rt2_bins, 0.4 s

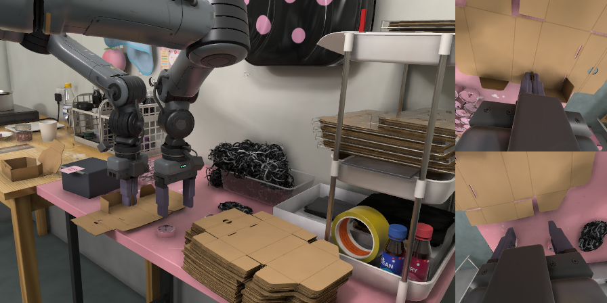R 485 -116 37, -1 0 -100, 100 0 -1, 70. L 462 41 13, -1 0 -100, -100 1 1, 6. Base. Camera -92 -762 415, 74 62 -27, 65 -76 3

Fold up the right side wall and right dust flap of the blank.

0 128 131 121 128 127 139 64 128 128 128 128 128 128 239 128 128 128
